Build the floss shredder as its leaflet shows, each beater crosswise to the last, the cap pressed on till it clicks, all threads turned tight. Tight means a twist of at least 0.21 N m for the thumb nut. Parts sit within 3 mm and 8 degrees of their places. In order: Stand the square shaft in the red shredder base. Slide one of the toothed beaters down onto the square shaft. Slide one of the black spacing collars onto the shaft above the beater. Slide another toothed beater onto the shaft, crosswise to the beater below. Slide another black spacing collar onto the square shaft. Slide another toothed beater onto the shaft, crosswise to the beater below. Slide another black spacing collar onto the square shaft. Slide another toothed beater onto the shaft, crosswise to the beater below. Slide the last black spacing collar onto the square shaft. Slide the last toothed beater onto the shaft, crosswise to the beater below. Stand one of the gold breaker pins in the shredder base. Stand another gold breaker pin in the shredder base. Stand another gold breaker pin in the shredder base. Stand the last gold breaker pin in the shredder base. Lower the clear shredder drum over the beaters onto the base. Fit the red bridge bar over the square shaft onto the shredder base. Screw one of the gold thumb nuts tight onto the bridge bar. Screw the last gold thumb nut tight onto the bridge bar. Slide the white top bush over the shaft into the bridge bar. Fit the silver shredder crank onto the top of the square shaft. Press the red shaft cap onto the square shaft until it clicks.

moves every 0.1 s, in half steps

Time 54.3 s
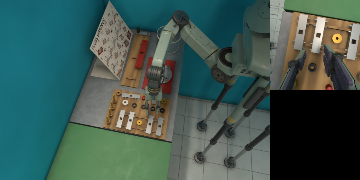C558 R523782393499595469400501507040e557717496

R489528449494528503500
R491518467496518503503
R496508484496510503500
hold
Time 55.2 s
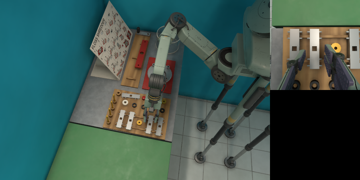C558 R521787385492594466402500521043e554716491

R499534490
R500538488
R499526492
R499518494
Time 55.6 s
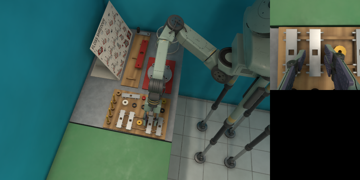C558 R521793383493594466402500521043e551718489

R499512496
hold
hold
R500500500
R500500500500498500475
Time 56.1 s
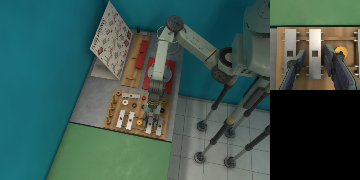C558 R521795383492594466402500521043e550719488

hold
hold
hold
hold
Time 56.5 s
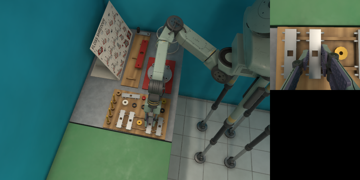C558 R521795383493594466402500520026e550719488

hold
hold
hold
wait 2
R500480502
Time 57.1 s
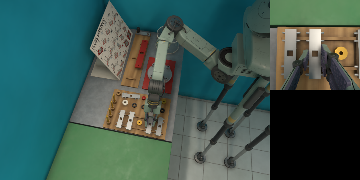C558 R521795383493594466402500521026e550719488

R501456508
R504436528
R509432551e537510549
R515434575e552524567
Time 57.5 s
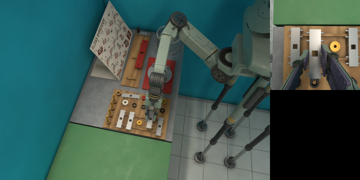C558 R522783388492594466402499521026e556717494

R517440588
R518440594
R520440598
R520440598
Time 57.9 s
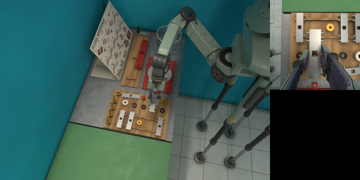C558 R526771407492594466402499521026e571719508

R520440598
R520442596
R519446600
R519454604
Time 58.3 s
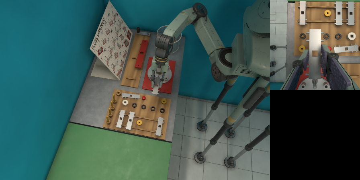C558 R530759427492594466402499521026e589721518

R522462606
R522470608e582512524
R520474610e582508518
R523474614e577512515
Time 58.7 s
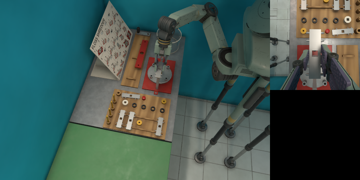C558 R534752449493594466402500521026e606724523

R522478610e567520513
R520490594
R515506575
R507528547
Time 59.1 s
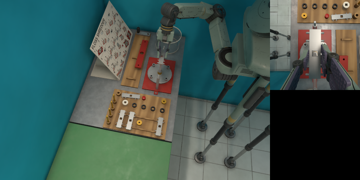C558 R539750468492594466402500521026e617729525

R503542522
R501534506
hold
hold
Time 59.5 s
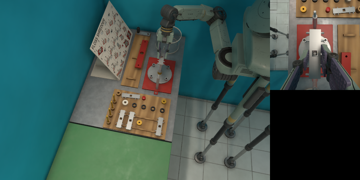C558 R539756471493594466402500521026e619734526

hold
R500506502
R500514502502498498500
R500520500
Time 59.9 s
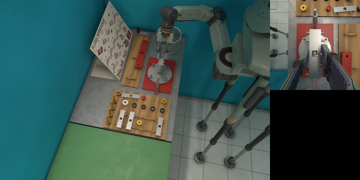C558 R539758471494594467402501520026e619734526

R500520498
R500518500
R500518502
R500526500
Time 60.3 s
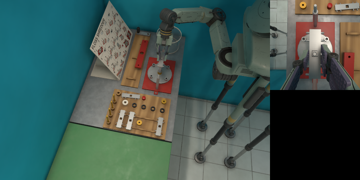C558 R539762471494594467402501520026e620736526

R500536500
R500552500
R500566500
R500576500
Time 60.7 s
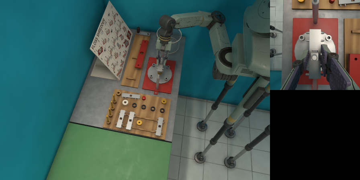C558 R539774471494594467402501520026e621742527

R500574502
R502560502
R500542500
R500526500
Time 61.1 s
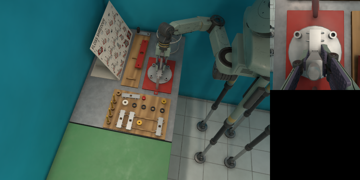C558 R539786471494594467402501520026e623750527

R500514500
R500506500
hold
hold
R500500500500500500510
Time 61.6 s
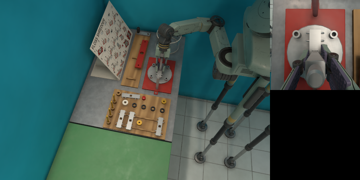C558 R539787471494594467402501520026e623751527

R500500500500500500508
hold
hold
R500482500
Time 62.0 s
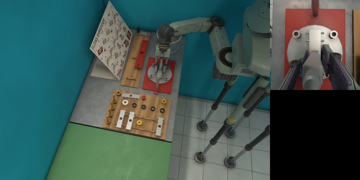C558 R539787471494594467402500520034e623751527

R500448500
R500416500
R500396500
R500390500e488436498
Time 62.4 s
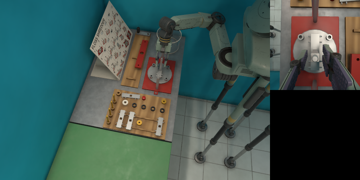C558 R539772471494594467402500520034e621743527

R500388500e485432494
R499402492e483438492
R497430480502502500500
R492466461506504499503
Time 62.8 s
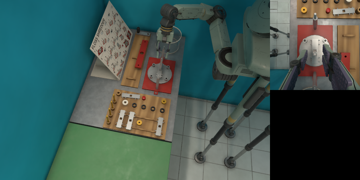C558 R539753470493594468402500520034e618730525

R487504435510508497500
R481532414512510496504
R480544404514512496500
R482546402514512498500
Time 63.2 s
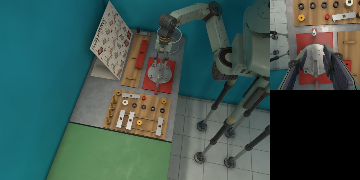C558 R535757454494597476404501527038e607721523

R482548402514512498500
R480552402514512496503e401468462
R480558404514512496500e386488456
R481562410512510496500e384512454
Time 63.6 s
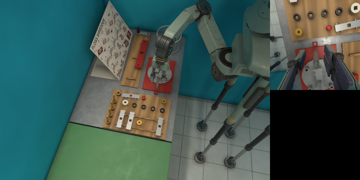C558 R531767434496599487406500535041e587714515

R483564413512510496500e385520448
R483568412512510496500e389512435
R483568412512510496500
R484562419510508497503
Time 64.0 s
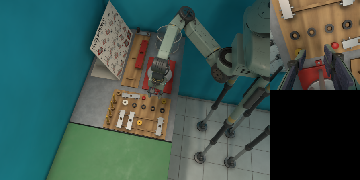C558 R528781416499600496409500541041e564716501

R487548437508508497500
R492532459
R495514482502502500500
hold
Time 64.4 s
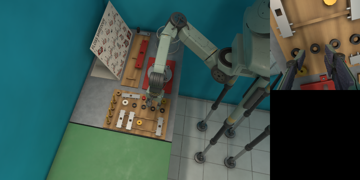C558 R526788407500600500410500544044e554716492

hold
hold
hold
R500518500
R500534502
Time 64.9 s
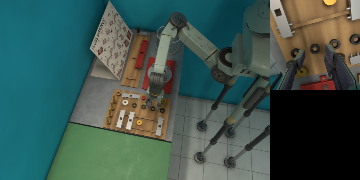C558 R526789407500600500410500545044e554717492

R502536500
R502526502
R500516500
R500512500
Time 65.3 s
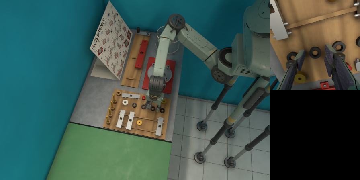C558 R526795407500600500410500544044e553719492

R500506500
hold
hold
R500500500500500500475
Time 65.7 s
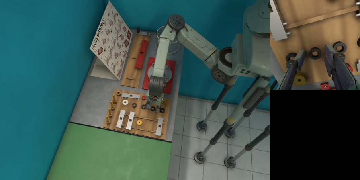C558 R526796407500600500410500544044e553720492

hold
hold
hold
hold
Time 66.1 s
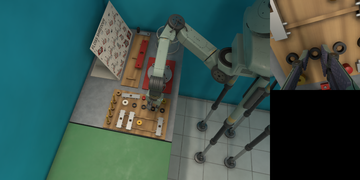C558 R526796407500600500410500544027e553720492

hold
hold
hold
R500500500500500500490
hold
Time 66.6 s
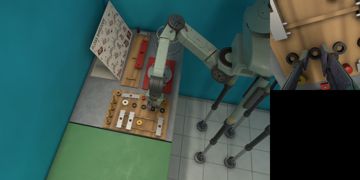C558 R526796407500600500410500544026e553720492

hold
hold
hold
R500478502
R501452506
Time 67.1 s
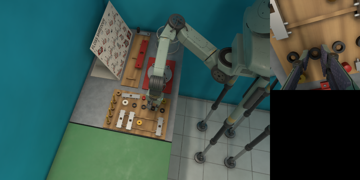C558 R526793407500600500410500544026e553719492

R506426525e532476526
R509412547e539502545
R511410565500500500500e553504557
R513412577e563494556
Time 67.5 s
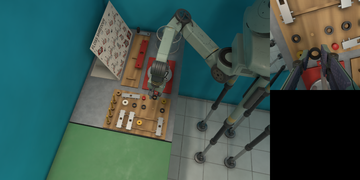C558 R528776417499600499410500545026e561717500

R516414581
R517416578
R516424581
R516438583
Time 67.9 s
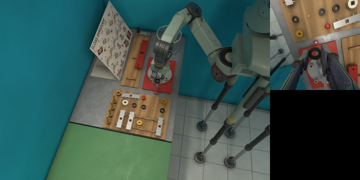C558 R532759434499600500410500544026e576714509

R518452596e585492540
R519464604
R521466614
R522470610e587510532
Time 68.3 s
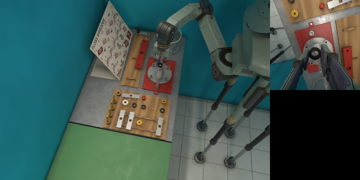C558 R536751455500600499410500545026e593715517

R520482598e588496522
R516498579e578482509
R509524549e553494506
R503542524
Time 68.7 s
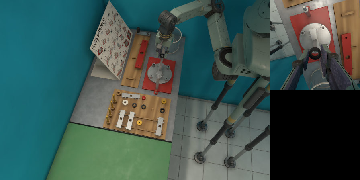C558 R539753469500600500410500544026e609714520

R501534508
R500512502
hold
hold
R500502502
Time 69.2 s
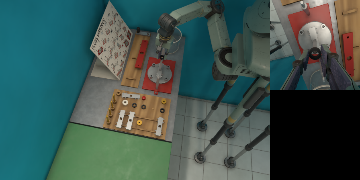C558 R539756469500600500410500544026e610716521

hold
R502508502
R500514500
R500520500
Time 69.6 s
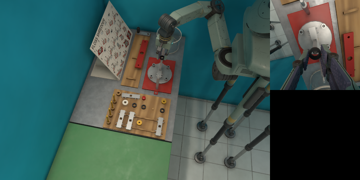C558 R539757470500600500410500545026e610717521

R500520500
R500528500
R500538500
R500554500
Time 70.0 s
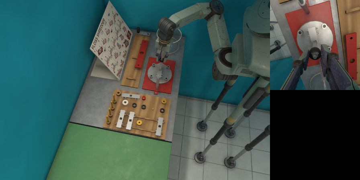C558 R539763470500600500410500544026e610720522

R500568500
R500576500
R500572500
R500554500
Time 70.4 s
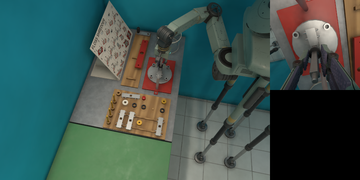C558 R539778470500600500410500545026e610727524

R500534500
R500520500
R500512500
hold
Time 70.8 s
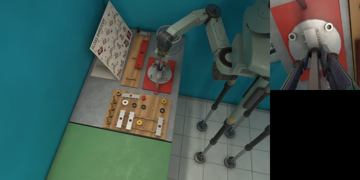C558 R539783470500600500410500544026e610729525

hold
R500500500
hold
R500500500498500500510
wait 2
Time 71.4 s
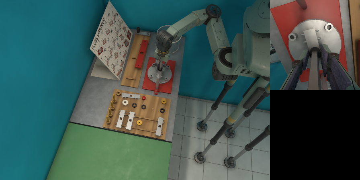C558 R539783470500600499410500545031e611730525

hold
R500494500
R500466500
R500434500
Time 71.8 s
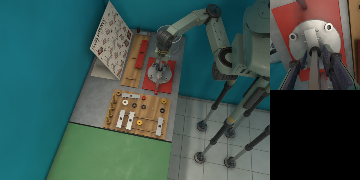C558 R539781470500600499410500544036e611728525

R500406500
R500396500
R498398498
R495410497500502500500
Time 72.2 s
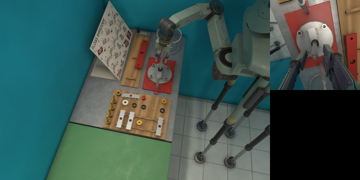C558 R539760470500600499410500545036e611719522

R491442491500508500500
R483474482500514498500
R470508472500524498500
R458528462500532500500
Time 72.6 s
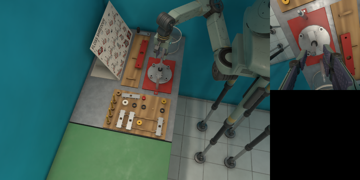C558 R535753466500600499415501553036e606713519

R451538457502538500500
R451540455500538500503e439494483
R451540457500538502500e439502485
R451542455500538502500e435514485
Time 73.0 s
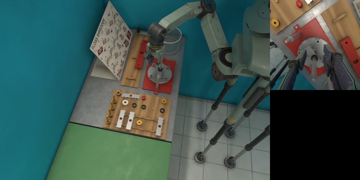C558 R525762457500600500432501574039e594711516

R451540455500538502500e433522484
R451542455500538500500e427538484
R451542455500538500500e432530480
R451542455500538502500
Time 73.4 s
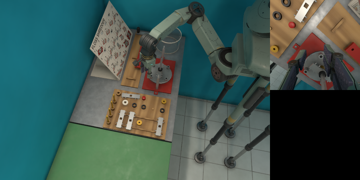C558 R515770448501600500455500589039e579716511

R451540455500538502500
R451540455500538502503
R451540457498538502500
R451540457498538502500
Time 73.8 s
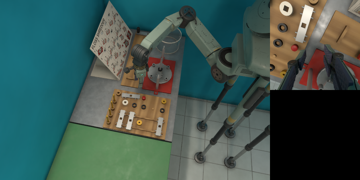C558 R505779439500600500481500598042e567717504

R451540455500538500500
R453540456500536500500
R460534463500532502500
R472526472500524502500
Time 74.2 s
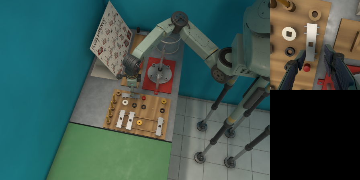C558 R495787430501600500506500600042e557719496

R484512484500512502500
hold
hold
R502500502498500500500
